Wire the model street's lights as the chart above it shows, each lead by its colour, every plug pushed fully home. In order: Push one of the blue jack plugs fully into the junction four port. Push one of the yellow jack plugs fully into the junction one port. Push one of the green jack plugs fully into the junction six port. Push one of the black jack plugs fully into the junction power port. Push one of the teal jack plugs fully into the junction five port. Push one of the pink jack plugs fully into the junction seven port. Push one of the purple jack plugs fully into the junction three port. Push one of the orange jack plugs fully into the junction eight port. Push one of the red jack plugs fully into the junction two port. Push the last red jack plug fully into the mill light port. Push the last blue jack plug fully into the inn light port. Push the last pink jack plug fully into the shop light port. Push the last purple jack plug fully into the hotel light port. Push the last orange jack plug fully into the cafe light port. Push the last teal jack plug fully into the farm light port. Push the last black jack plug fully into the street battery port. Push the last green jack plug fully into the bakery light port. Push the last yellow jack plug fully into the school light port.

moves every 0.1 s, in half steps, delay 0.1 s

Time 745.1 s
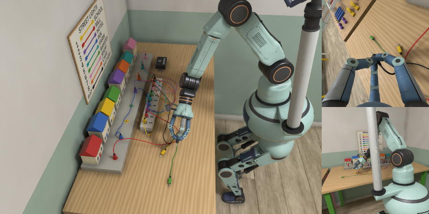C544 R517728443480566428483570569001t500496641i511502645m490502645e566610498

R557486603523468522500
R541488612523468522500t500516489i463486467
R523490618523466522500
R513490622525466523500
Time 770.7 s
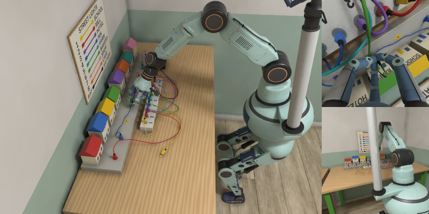C544 R460739510454585474425447460004t500495644i512504647m488503647e552626516

R475502498500512500500t500503498
R473500498500514500500t500502499i489497495m511497495
R471498497502514501500
R470500494500512500500
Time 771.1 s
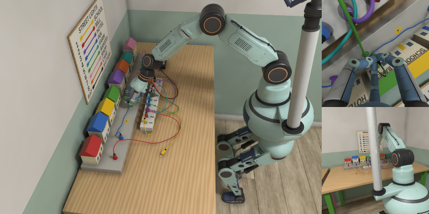C544 R454739510452585479421448467004t500495644i512504647m488503647e550628515

R471500490499512502500
R475500488499510502500
R483500478
R491498470
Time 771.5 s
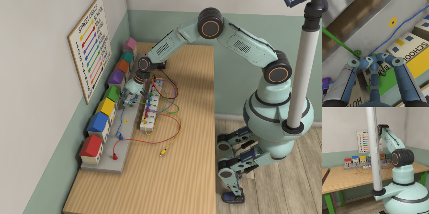C544 R448739507450585482419447473004t500495644i512504647m488503647e548631513

R495498470
R496498472t500501499i490497495m510497495
R499490482
R504482500
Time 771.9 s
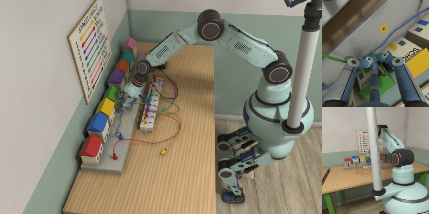C544 R447739501450585483419447473004t500495644i512504647m488503647e547632510

R520476525500492500500t500503499i488496494m512497494
R537476547500482500500t500505498i486495493m514496493
R550476557500476500500m514495493
R553482554501478498500
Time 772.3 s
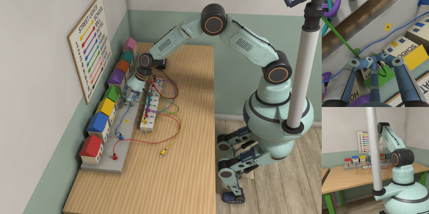C544 R453733508452585478422447466003t500495644i512504647m489503647e550627513

R528496533501488498500t500503499i488496494m512496494
R499510513t500502499
R490514503i489497495m510497495
R493506501t500501500i491498496m509498496
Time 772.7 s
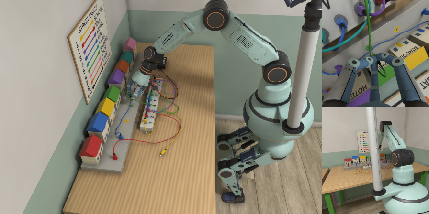C544 R458733514454585475425448460003t500495644i512504647m489503647e553624517

hold
Ri492498496m508498496
Rt500500499i492499497m508499497
Rt500499500i494499497m506500497
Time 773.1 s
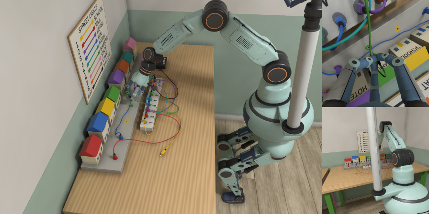C544 R457733514454585475425448460004t500495645i512504647m488504647e553625518

R501502498t500498501i495500498m505500498
R505508489501506498500t500501500i492498497m508498497
R509512482503510497500t500504498i489496495m511496495
R508516481503512497500
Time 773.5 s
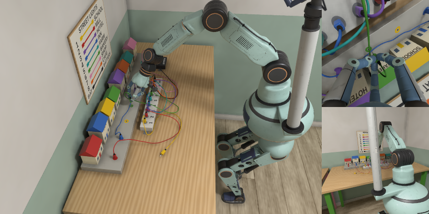C544 R458735512454586477423449462005t500494645i512504647m488504647e552625517

R503518486501514498500t500502499i491497496m509497496
R499518491500512500500i492498496m508498496
R493512495500510500500t500501500i493498497
R484506498500512500500m507499497
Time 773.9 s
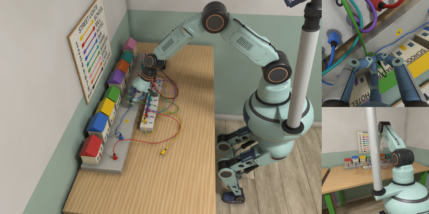C544 R458738510453586482419450469004t500494645i512504647m488504647e552625514

R473502498500514500500t500501499
R468500498500512500500t500500499i494499498m506499498
R467498495499508502500i495499498
R469500496499506502500i493499497m507499497
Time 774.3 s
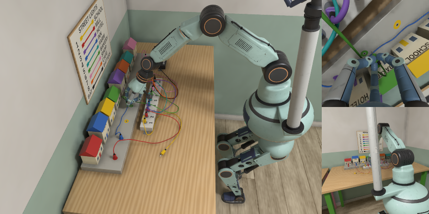C544 R452739509452587486417450476005t500494645i512504647m488504647e550628513

R472498499502506501500t500503499i490497495m510497495
R487500499t500504499i488496494m512496494
R503500497t500505498i487496493m513496493
R513498499499498502500t500504498i488496494m512496494
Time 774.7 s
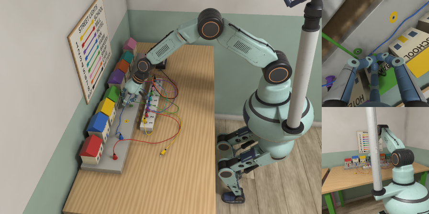C544 R448739509451587488416450479004t500495645i512504647m488503647e547631512

R514500502500496500500t500502499i489497495m511497495
R516500502500496500500i491497496m510498496
R517500501500496500500t500501500i491498496m509498496
R516500502500496500500i492498497
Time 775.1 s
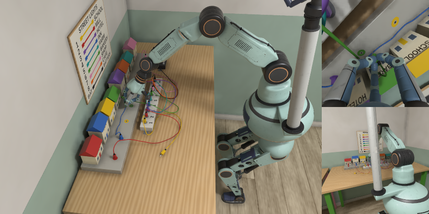C544 R452739509451586487417449477004t500495645i512504647m488504647e549629512

R516500504500494500500t500500499m508499497
R516500502t500499500i493499497m507499497
R516498502499496497500i494499498m506500498
R515488506i493499497m507499497
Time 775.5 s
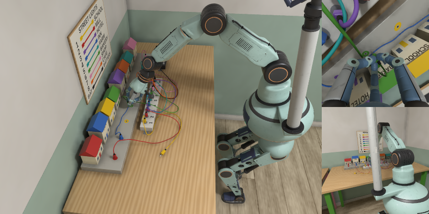C544 R455739510452586485418449474005t500494645i512504647m488504647e550627513

R513478512500498500500t500502499i492498496m508498496
R515468515
R517466516t500501500
R506484511t500501500i491498496m509498496
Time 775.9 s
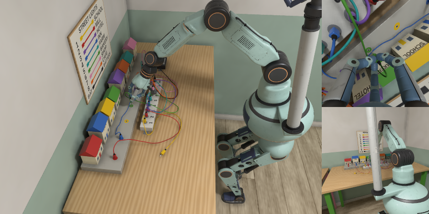C544 R459733512452586484418449473004t500494645i512504647m488504647e554623514

R493506506t500502499i490497495m510497495
R490512503i490497496m510498496
R493506501t500501499i491498496m509498496
hold
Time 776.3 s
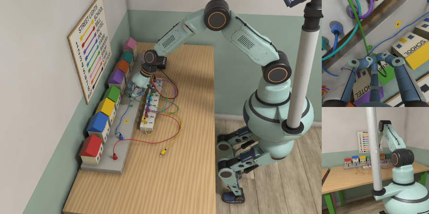C544 R458733513452586484418450473004t500494645i512504647m488504647e554623515

Rt500501500
Ri490498496m510498496
Rt500502499i490497495m511497495
R500502500i491498496m509498496
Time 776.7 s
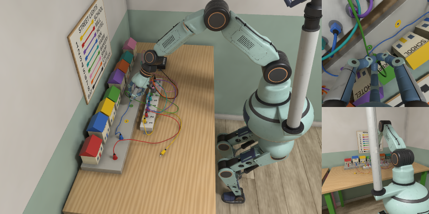C544 R458733513452586484418450473004t500494645i512504647m488504647e554623515

R503508499498502504500t500501500i492499497m508499497
R507516499498502506500t500500501
R506518500498500504500
R502518501t500499500i493499497m507499497
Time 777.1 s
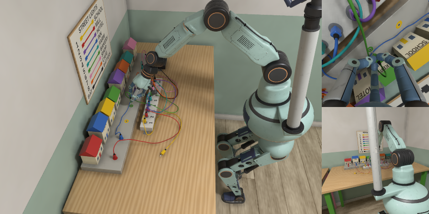C544 R459736513450585484419447474005t500494645i512504647m488504647e554623515

R497514501i494499498m506500498
R496508500i495500498
R497506503t500499500m505500498
R497506503t500499501
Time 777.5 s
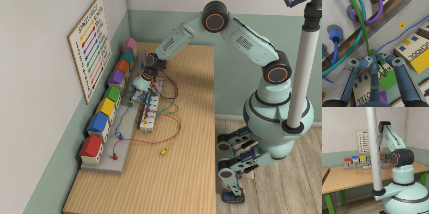C544 R458738513450585483419447474006t500493645i512504648m488504647e552625515

R497506501
R498506499t500497501i496500499m504501499
R500506500i495500499
R503508499m505501499
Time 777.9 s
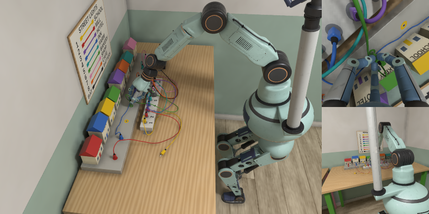C544 R457740514450585483419447474007t500491646i512505648m488505647e551626515

R503512499i494500498m506500498
R500512500i493499497
R500508500i492499497m507499497
Rm508499497
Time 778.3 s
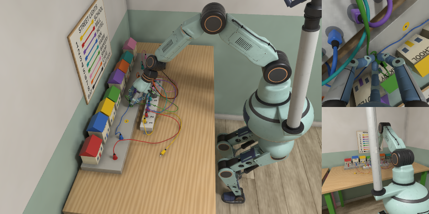C544 R458741514450585483419447474008t500490646i512506648m488506648e551627515

R500504500i492498497
Ri491498496m509498497
Ri490498496m510498496
Ri490497496
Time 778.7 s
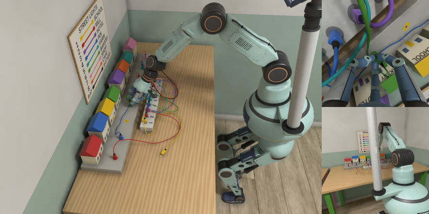C544 R458741514450585483419447474008t500490646i512506648m488506648e551627516

Rt500494500i495501496m505501496
Rt500491500i499503496m502503496
Ri500503496m501503496
Ri500503497m500503497
Ri500502499m499502499
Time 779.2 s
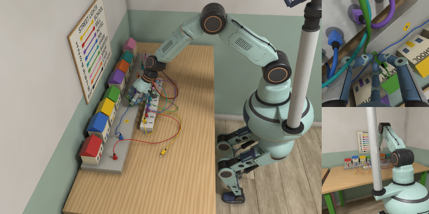C544 R458742514450585483419447474016t500482646i513509645m488509645e551627515

Ri501501499
Ri501500500m499501501
Ri502500501m499501501
Ri502499502m498500502
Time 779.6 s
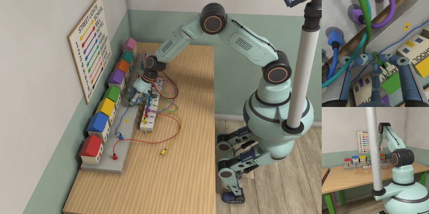C544 R458742514450585483419447474019t500481646i514510644m486510644e550627516

Ri502499502
Rm498499501
hold
hold
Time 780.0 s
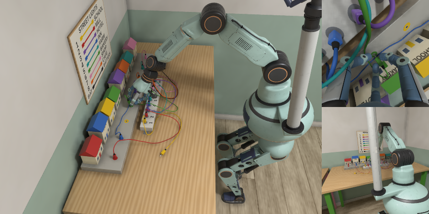C544 R458742514450585483419447474022t500481646i516510646m484510646e551627515

hold
hold
hold
hold
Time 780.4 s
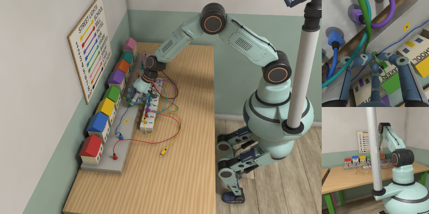C544 R458742514450585483419447474022t500481646i516509646m483510646e551627515

hold
hold
hold
hold
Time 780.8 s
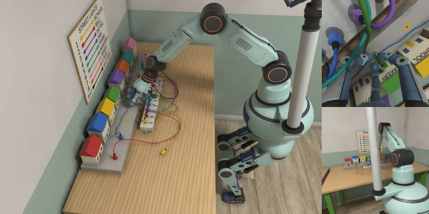C544 R458742514450585483419447474022t500481646i516509646m483510646e551627515

hold
hold
hold
hold
